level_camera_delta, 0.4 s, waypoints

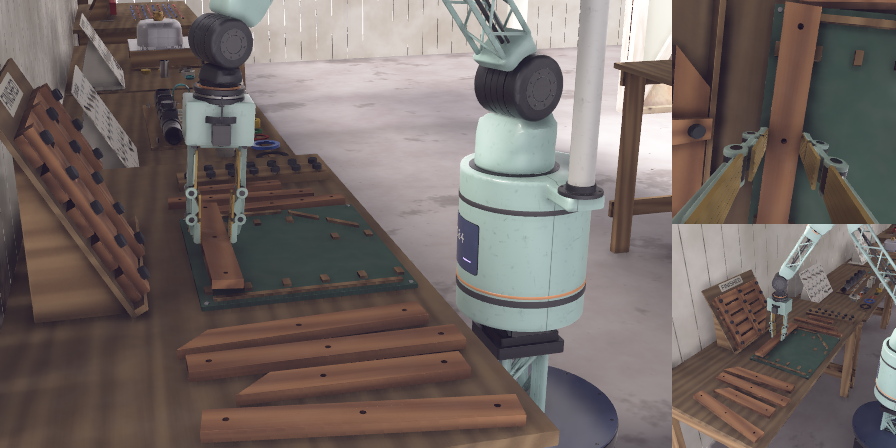R -228 552 1571, -8 100 0, 97 8 23, 51. Base. Camera 613, 0 33 94, 100 1 0

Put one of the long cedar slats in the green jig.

R500502500500500501490 B500500500
